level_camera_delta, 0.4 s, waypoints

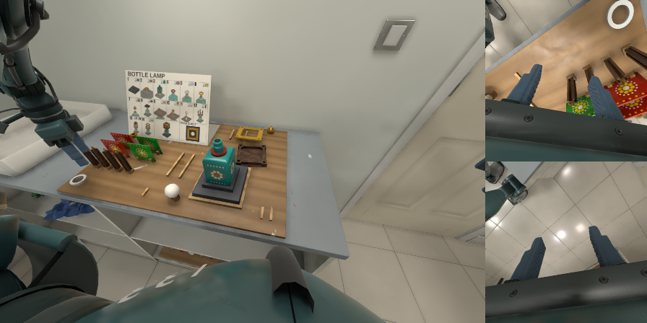R 425 205 184, -1 100 1, 64 0 77, 63. L -484 319 373, 1 100 -1, -55 2 84, 66. Base. Head 12 43. Camera 476, 0 68 73, 100 0 0

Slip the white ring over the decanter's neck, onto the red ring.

R500500500 L375598522501471501500 B500500500
